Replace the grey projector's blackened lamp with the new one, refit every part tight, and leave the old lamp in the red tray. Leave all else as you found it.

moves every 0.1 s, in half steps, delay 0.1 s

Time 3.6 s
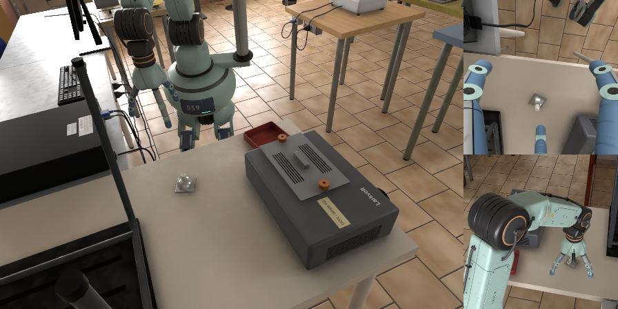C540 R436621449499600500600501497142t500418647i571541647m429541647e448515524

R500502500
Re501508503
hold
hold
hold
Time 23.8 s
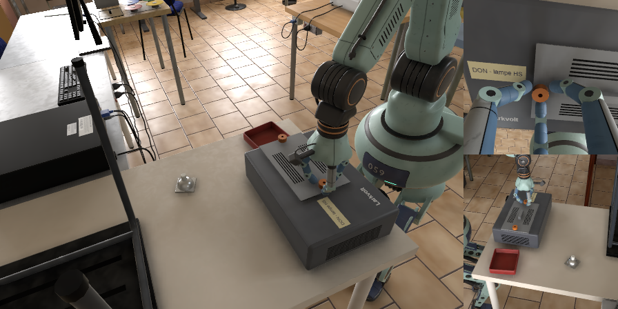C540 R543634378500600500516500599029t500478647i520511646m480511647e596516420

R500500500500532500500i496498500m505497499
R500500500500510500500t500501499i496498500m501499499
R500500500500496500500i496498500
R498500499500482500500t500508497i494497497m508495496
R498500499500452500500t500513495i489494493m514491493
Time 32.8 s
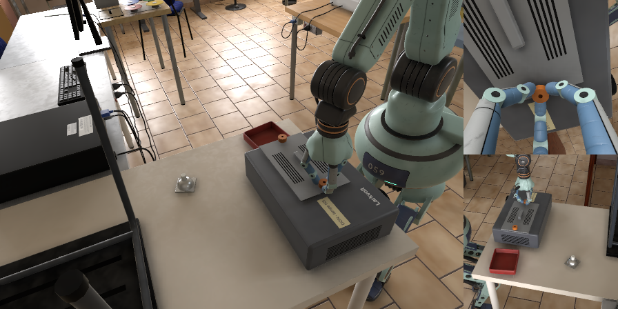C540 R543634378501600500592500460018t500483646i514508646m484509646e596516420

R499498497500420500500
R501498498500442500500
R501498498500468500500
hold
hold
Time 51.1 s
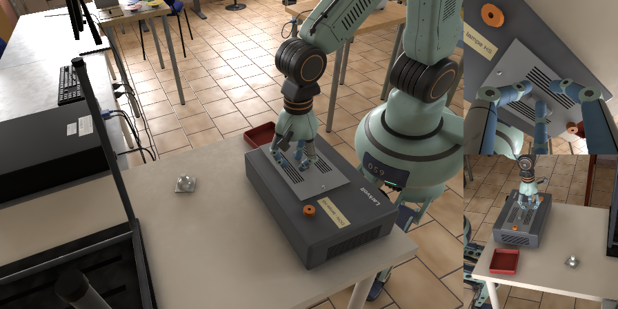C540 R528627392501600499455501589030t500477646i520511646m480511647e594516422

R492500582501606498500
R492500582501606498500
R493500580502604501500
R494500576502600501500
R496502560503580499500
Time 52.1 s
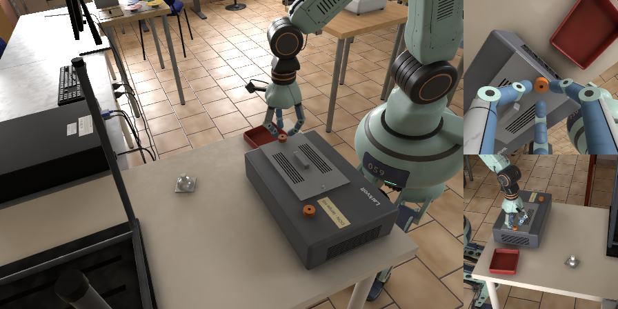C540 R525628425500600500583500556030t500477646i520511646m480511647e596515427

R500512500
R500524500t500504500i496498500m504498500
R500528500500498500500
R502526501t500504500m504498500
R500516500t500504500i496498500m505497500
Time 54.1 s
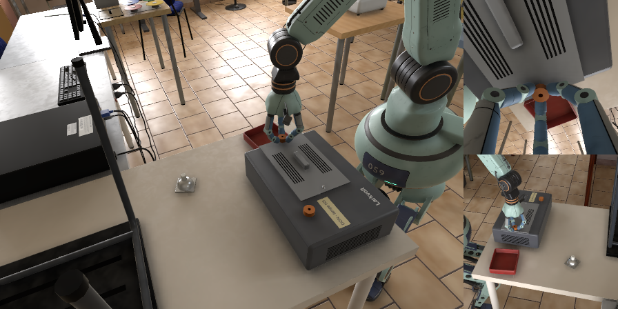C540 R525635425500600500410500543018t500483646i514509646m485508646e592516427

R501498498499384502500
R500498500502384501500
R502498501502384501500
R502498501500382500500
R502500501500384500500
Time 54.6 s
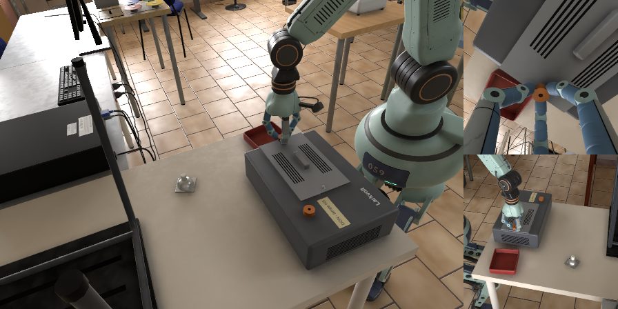C540 R525635425500600500421500438018t500483646i515509646m485509646e593516427

R502500501500384500500
R502498501500384500500
R502498501502382501500
R502498501502384501500
R502498501500384500500
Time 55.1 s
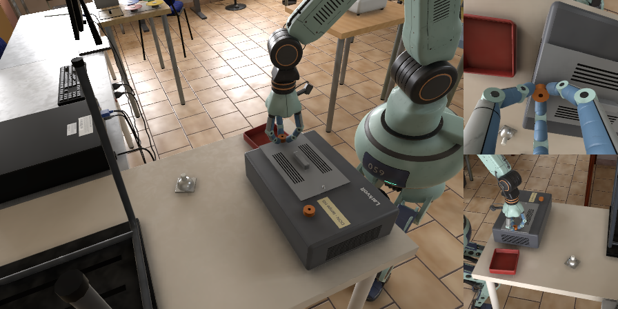C540 R525635425500600500509500400018t500483646i515509646m485509646e593516427

R499500502500390500500
R499500502500400500500
R499498502500420500500i484487490m518491490
R499498502499442502500
R500498500499470502500
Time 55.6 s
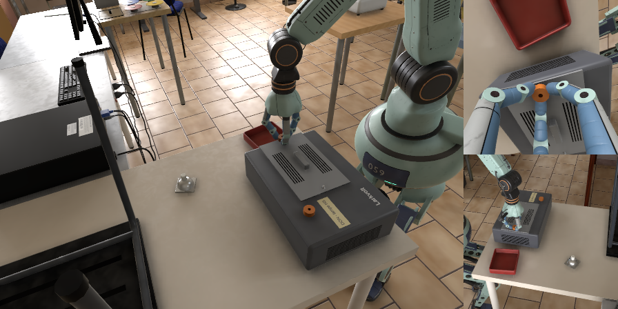C540 R526635425501600500592499461018t500483646i514509646m485509646e592516427

hold
Rt500511495i487489492m515492492
Rt500509496i490490493m512493494
Rt500507497i492492495m509495495
R499500502500506500500t500503499i497498499m503498499
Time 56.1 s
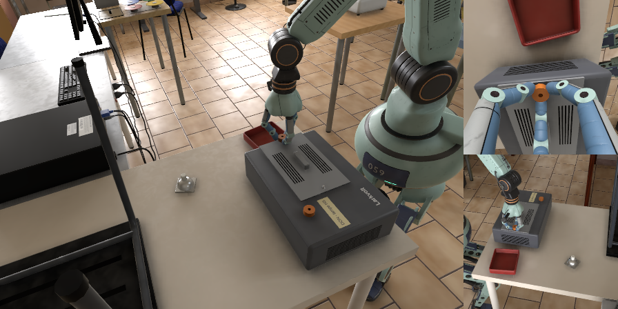C540 R526634425500600500596500473018t500483646i515508646m485509646e593516427

R499500502500518500500t500499500i500501500m499501500
R500498500500540500500t500497500i502502500m498502500
R500500500501566498500t500497500i503502500m498501500
R500500500501590498500
R500500500500608500500
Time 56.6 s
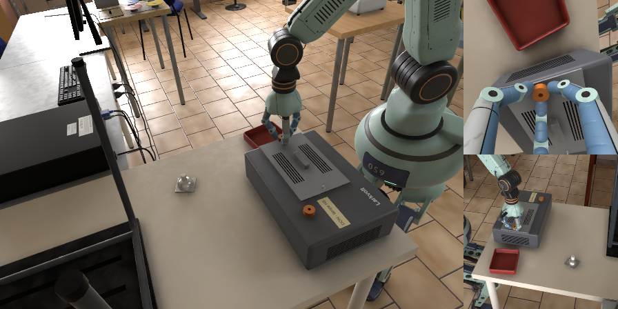C540 R526634425500600500584500445024t500480646i517510646m483511647e593516427

R500500500500616500500t500499500m498501500
R500500500500616500500i501501500m498501500
R500500500500616500500t500498500
R500500500498616499500
R500500500498618499500i501500500m499500500
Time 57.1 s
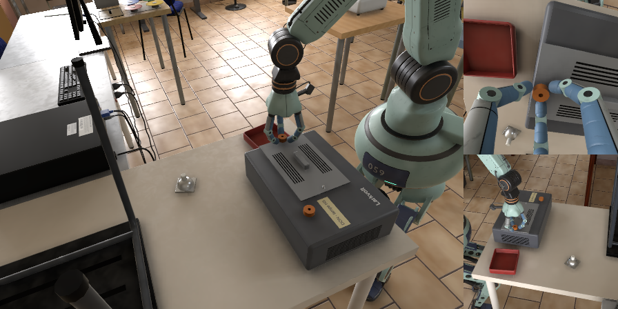C540 R525634425500600500493500400028t500478646i519511646m481512647e593516427

R500500500501616498500
R500500500501616498500
R500500500498616499500
R500500500498616499500
R500500500500616500500
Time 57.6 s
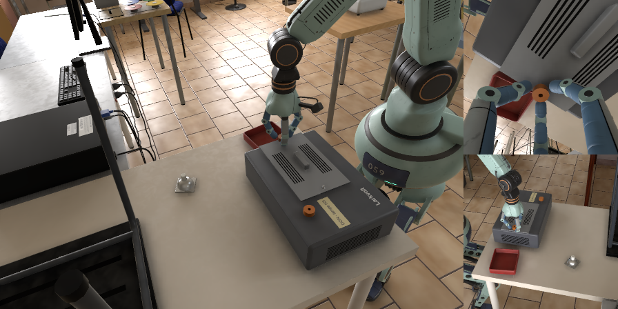C540 R526634425500600500407500462030t500477646i520511646m480512647e593516427

R500500500500616500500
R500500500500618500500
R500500500500616500500
R500500500500616500500
R500500500498618499500
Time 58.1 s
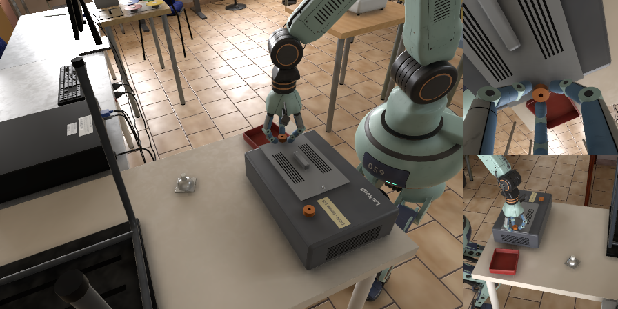C540 R525634425500600500425500566030t500477646i520511646m480512647e593516427

R500500500498616499500
R500500500500616500500
R500500500500614500500
R500500500500614500500
R500500500500610500500t500504500i496498500m505497500
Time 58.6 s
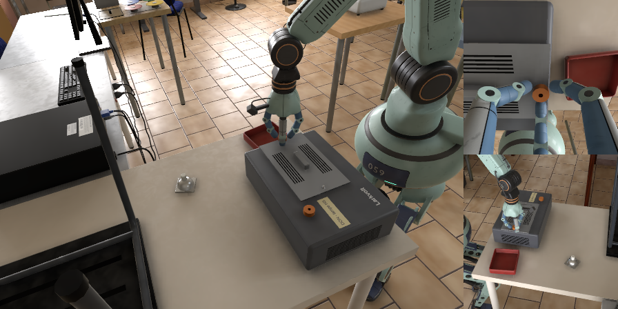C540 R525634425500600500526500597030t500477646i520511646m480512647e593516427

R500500500500584500500
R500500500500558500500t500504500i496498500
R500500500500532500500t500504500i496498500m505497500
R500500500500510500500t500504500i496498500m501499499
R500500500500496500500t500501500i498499499m502498499
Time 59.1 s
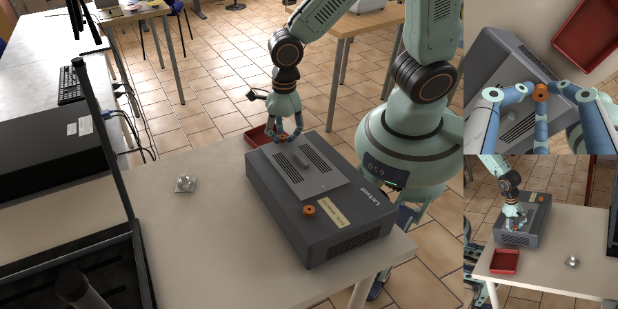C540 R525634425500600500582500558022t500481646i517510647m484510647e593516427

R500500500500482500500t500505497i492495495m509494495
R500500500500452500500t500511494i485491491m516490491
R500500500500424500500t500510495i487492493m515491492
R500500500500404500500
R500498500500390500500t500510495i487491493
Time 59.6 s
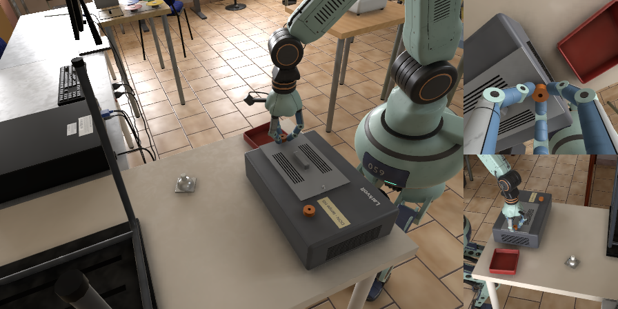C540 R526634425500600500558500581018t500482646i515509646m485509647e593516427

R500498500500386500500t500512495i485490492m516491491
R501500498500382500500t500513493i484489490m518490489
R501500498500384500500t500514493i483489489m519489488
R500498500500382500500
R500498500499384502500m518488489
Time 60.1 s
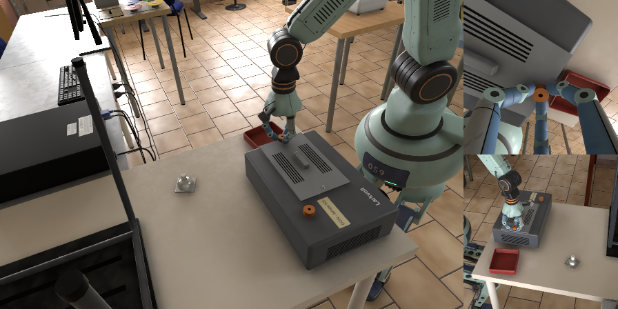C540 R525634425500600500456500590018t500483646i515509646m486509646e593516427

R500498500499384502500
R500498500502384501500
R500498500502384501500
R500498500500384500500
R500498500500382500500
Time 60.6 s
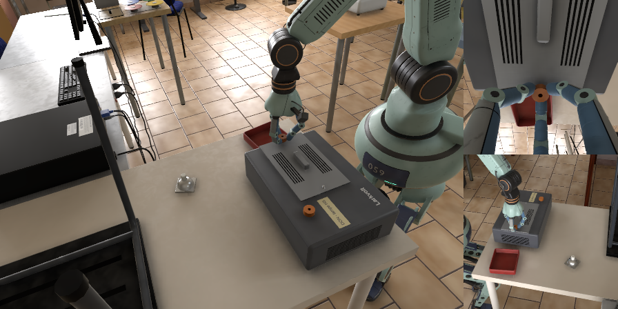C540 R525634425500600500400500501018t500483646i514509646m486509646e593516427

R500498500500382500500
R502498501500384500500
R500498500500384500500i484488490
R500498500500382500500
R500498500499384502500
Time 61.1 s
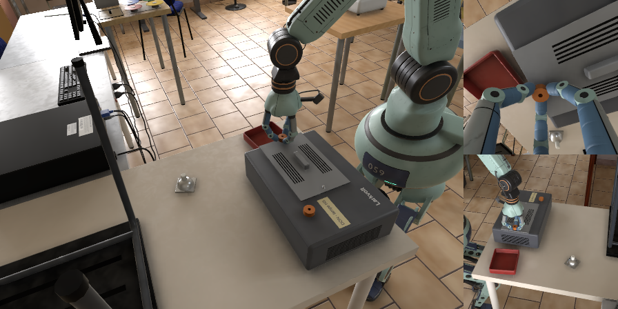C540 R525634425500600500455500411018t500483646i514509646m486509646e593516427

R500498500501386503500
R499498502502384501500
R499498502500382500500
R499498502500390500500
R500498500499400502500
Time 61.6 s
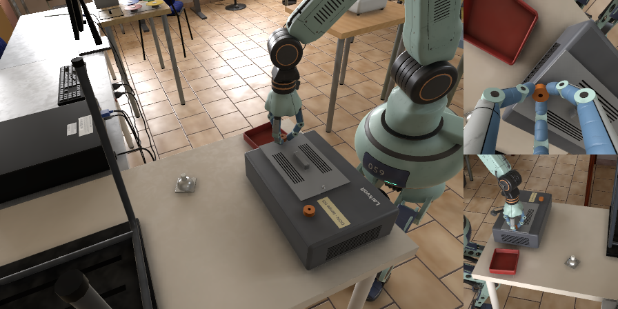C540 R526634425500600500560500420018t500483646i515509646m486509646e593516427

R500500500499420502500
R499498502500442500500
R498498499502468501500t500511495i486489492m515489491
Rt500510496i488490493m513490493
Rt500511494i486489491m515489491
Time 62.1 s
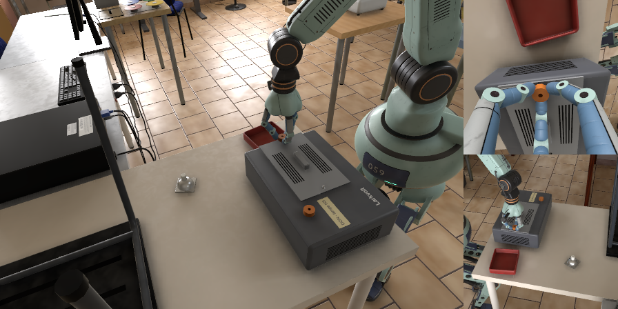C540 R526634425500600500596500473018t500483646i515509646m486509646e593516427

Rt500513494i484488490m517488490
Rt500511495i487491492m513491492
R499500502500508500500t500504499i496497498m505497498
R499500502498518499500t500499500i501501500m499501500
R500500500498542499500t500497500i503502500m497501500
R500500500500568500500t500496500i503502500m496501500
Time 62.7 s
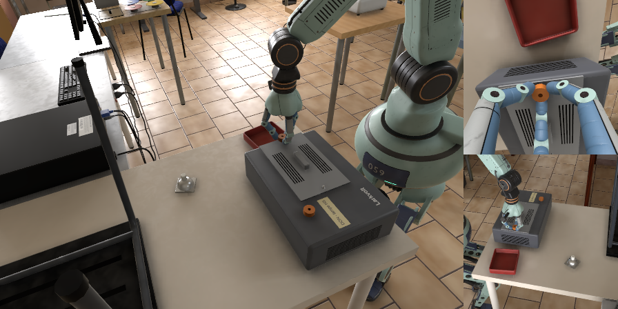C540 R526634425500600500595500468020t500482646i516509646m486510647e593516427

R500500500500592500500
R500500500500606500500
R500500500501614498500i501501500m498501500
R500500500499618497500t500499500i501501500
R500500500500616500500
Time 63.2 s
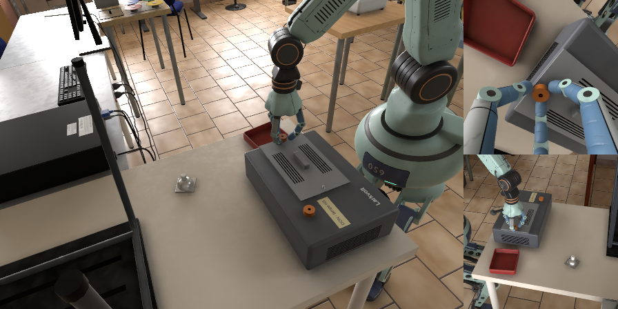C540 R526634425500600500535500406027t500478646i519511646m482511647e593516427

R500500500500614500500
R500500500500616500500
R500500500498618499500
R500500500498616499500
R500500500500616500500
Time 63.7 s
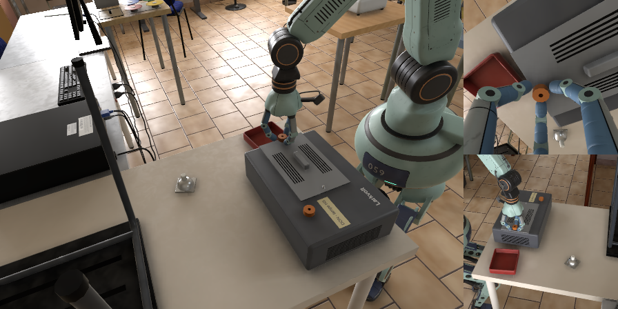C540 R526634425500600500432500427029t500477646i520512646m481512647e593516427

R500500500501616498500
R500500500498616499500
R500500500498616499500
R500500500500618500500
R500500500500616500500
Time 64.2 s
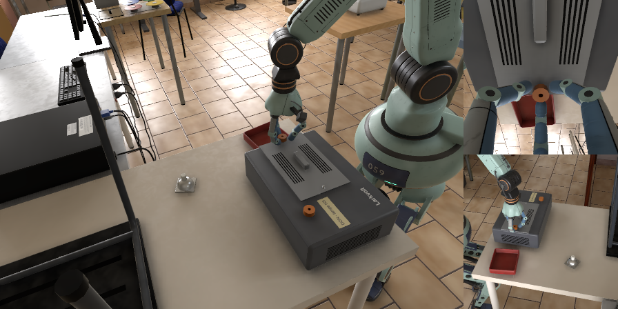C540 R526634425500600500404500528029t500477646i520512646m481512647e593516427

R500500500500616500500
R500500500500616500500
R500500500498616499500
R500500500498614499500
R500500500500614500500
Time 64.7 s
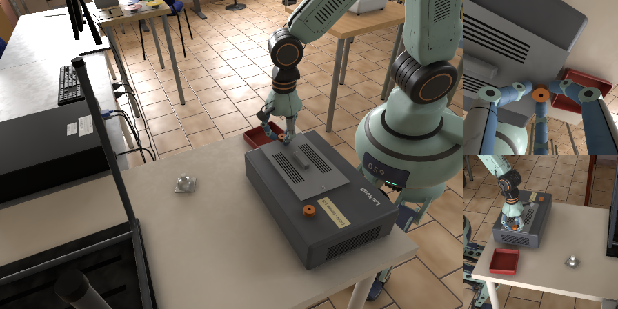C540 R525634425500600500483500598029t500477646i520512646m481512647e593516427

R500500500500614500500
R500500500500608500500t500504500i496497500m505497499
R500500500500586500500
R500500500500558500500t500504500m505497500
R500500500500532500500t500504500i496498500m504497500
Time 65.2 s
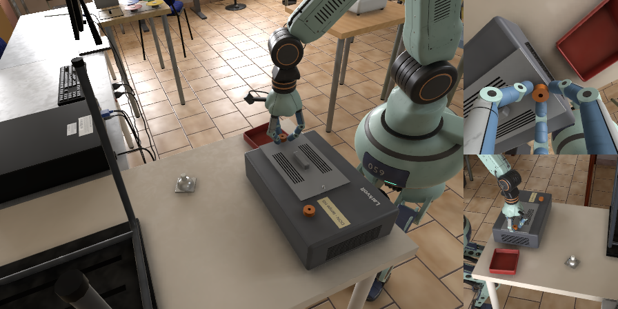C540 R525634425500600500573500568024t500480646i517510647m483510646e593516427

Rt500504500i499500500m499500500
R500500500500496500500t500503499i495498498m504497498
R500500500500482500500t500508496i487493493m512492493
R500500500500452500500t500512494i483490490m517489490
R500500500500424500500t500509495i487492492m514492492
